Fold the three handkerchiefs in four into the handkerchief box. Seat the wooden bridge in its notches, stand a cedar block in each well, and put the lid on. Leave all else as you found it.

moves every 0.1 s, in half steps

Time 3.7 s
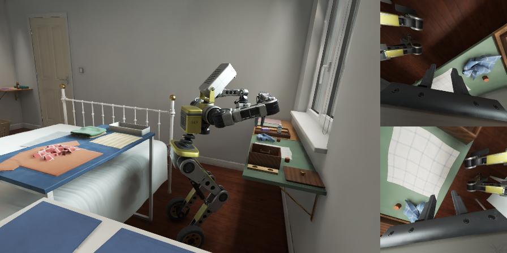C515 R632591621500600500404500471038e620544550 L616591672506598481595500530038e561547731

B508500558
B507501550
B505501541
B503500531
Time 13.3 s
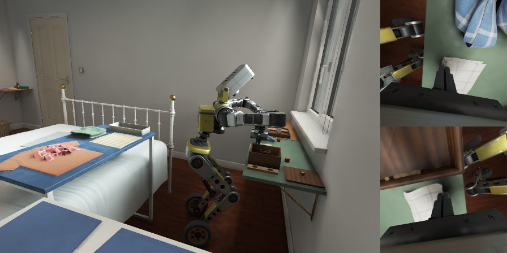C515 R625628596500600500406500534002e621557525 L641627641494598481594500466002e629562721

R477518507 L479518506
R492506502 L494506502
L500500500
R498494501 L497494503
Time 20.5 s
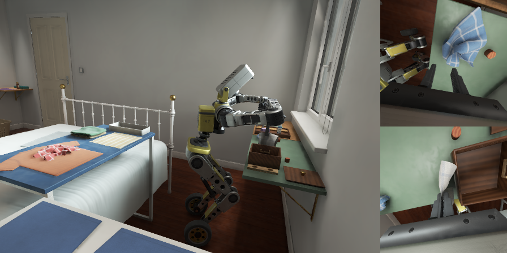C515 R636599589500600500463500407003e615552520 L651603667493598481594500466037e615556737

R499500482e486496488
R501500496
hold
hold
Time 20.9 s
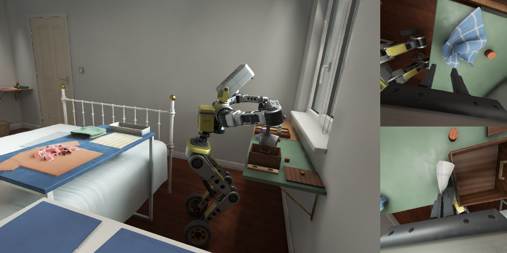C515 R636599586500600500463500407003e613552518 L651604668493598481594500466037e615556737

hold
hold
R495504478 L510504512498512501500
R490510453 L522510525499524502500
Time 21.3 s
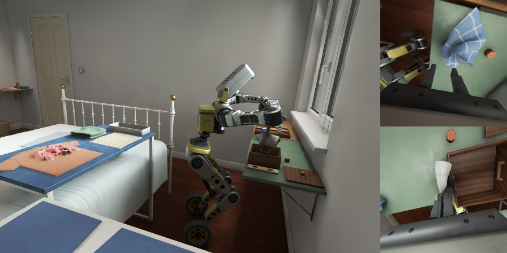C515 R635599583500600500463500407003e612553517 L653604669492598481592500460037e615557738

R483520430 L535516539497536503500e504510499
R474532416 L545520551495548504500e507510496
R465546414 L550524560495556506500
R461558420 L552526561495560506500
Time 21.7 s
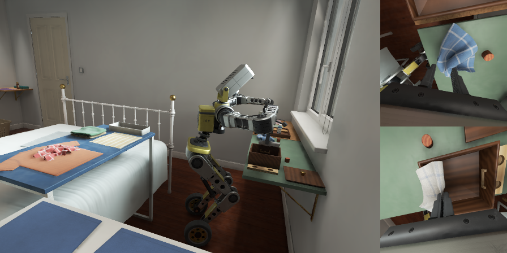C515 R629608565500600500463500407003e595560505 L663609681481597482571501430037e617559736

R457566427 L552524559495556504500
R457566434 L546520555494550502500
R463560447498502501500 L536514541496540501500
R473552460498502501508 L523510526500526500500
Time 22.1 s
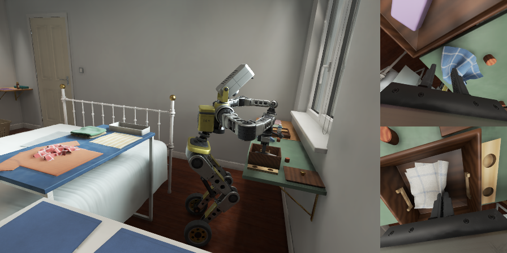C515 R621620553500600500463500407003e574568498 L671613691474595486546499411037e622563731

R484542476 L512506513500514500500
R489526485500500500504
R489480478
R489434472
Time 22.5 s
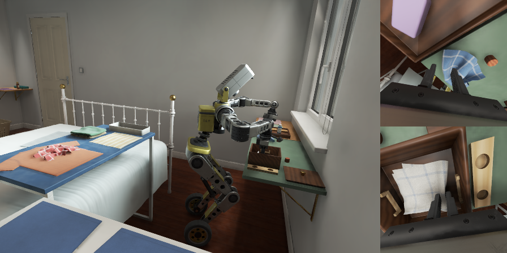C515 R618624548500600500463500407014e566569498 L673613692473595487540499408037e623563730

R495412485
R505414509501500502504
R524442543501502502500
R543474573500506500506
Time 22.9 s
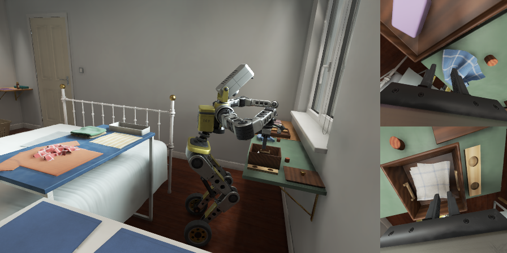C515 R620607552500600500462500408024e571567498 L673613692473595488540500408037e623563730

R555486592498510501500e630462529
R561488603500512500505e637456550
R563486608500512500500e630458563
R563488608500510500506e619464574
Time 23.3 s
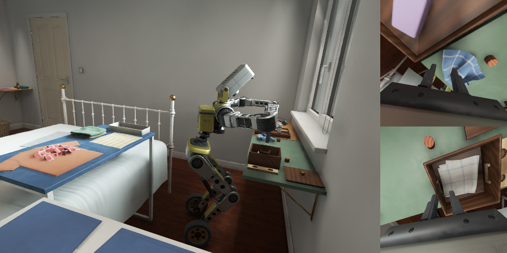C515 R634604574499600499454499411035e600558508 L673613692473595488540500408037e623563730

R562488606502510499500
R563490608502512499500
R561498609505514503500
R557508612508514506500
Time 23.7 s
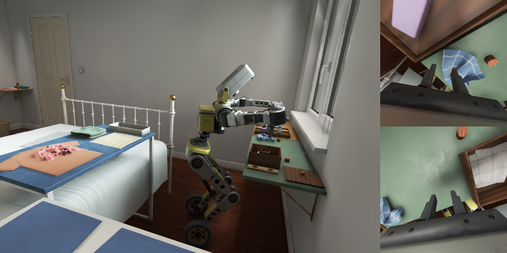C515 R647603598497600501446499416035e622554527 L673613692473595488540500409037e623563730

R556516613509516510500
R553520611512518511500e553510599
R553522611512518511500e542512596
R553524611512518511500
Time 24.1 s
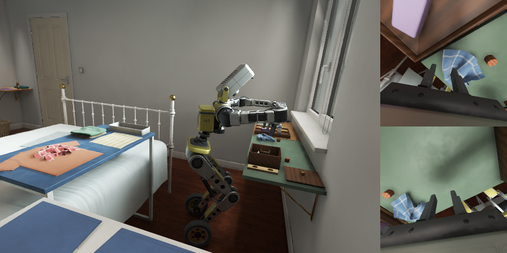C515 R657606619490599508436500423035e634555549 L673613692473595488540500409037e623563730

R556524613512518511500
R555522611512518511500
R549522606511516509500
R546520595511514507500
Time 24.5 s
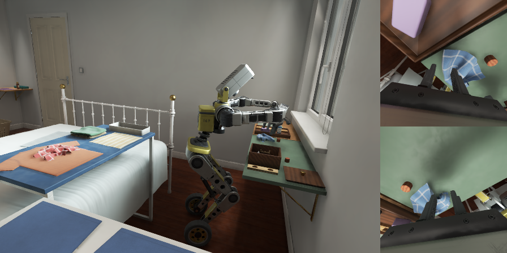C515 R670611646482597518426499432035e638561574 L673613692473595488540500408037e623563730

R536514570508512506500
R524510545506508505500
R513506523504504501500
hold
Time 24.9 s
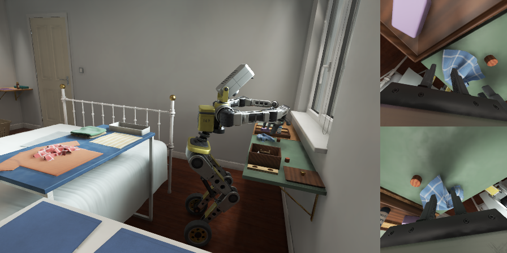C515 R674613655481596522423499436035e637564589 L673613692473595487540499408037e623563730

hold
hold
R502518499 L498518501
R500538500 L499540502
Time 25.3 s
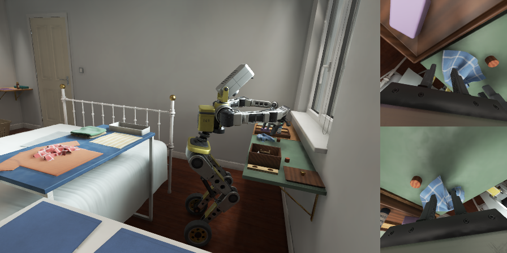C515 R674616655481596523423500436035e637565588 L673616692473595488540499408037e623563730

R500552500 L499556504
R500556500 L499560502
R499550498 L499554502
R500540500 L498542501
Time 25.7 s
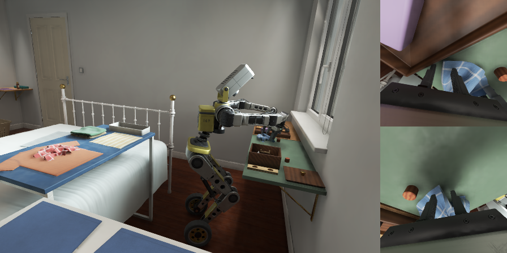C515 R674626655481596523423500436035e637571588 L673627693473595488540500408037e623569731

R500526500 L500524500
R500514500 L500514500
R502508499 L500516500
R502506499500500500490 L500518500500500500488
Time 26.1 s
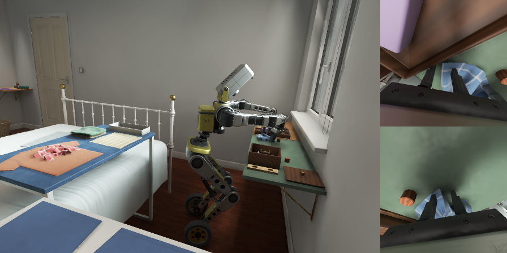C515 R674630654481596523423500436030e637573588 L673629693473596489540500409038e623569731

R501504502 L500520500
R501504502500500500488 L499520498496500501476
L500522494
R501504498501500502494 L501508498498500501494
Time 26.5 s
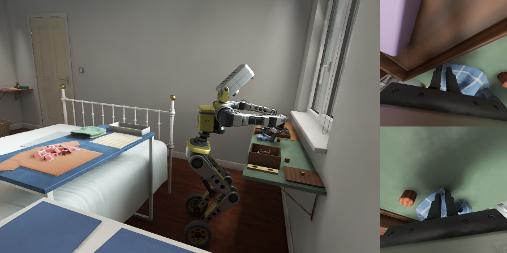C515 R674630655481596523423500436003e637573588 L673630693473596488541500409005e623570730

R502504499499500502494 L499508498498500501494
R500502500498500501495 L498508501
L499506502500500500495
R502500499 L499504502
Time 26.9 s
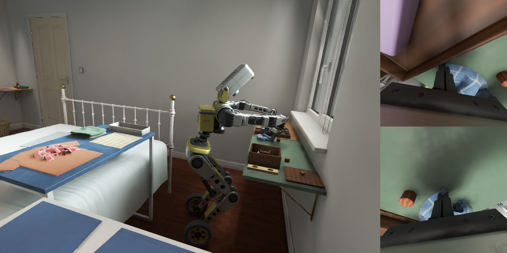C515 R674630654481596523423500436002e637573588 L673630693473596487541499409002e623570731

hold
R501498502 L499502502
hold
hold
hold
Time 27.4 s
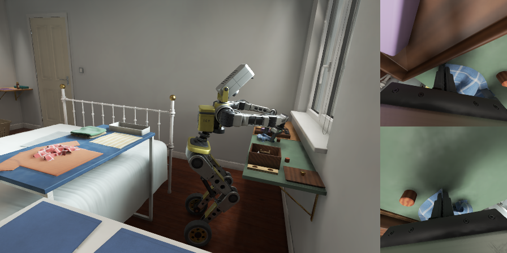C515 R674630655481596522423499436002e637573589 L673630693473596487541499409002e623570731

R500478500 L499480502
R499454498 L498456501
R494428495500498500500 L497428497500502500500e498464501
R488414489500494500500 L491412492500506500500
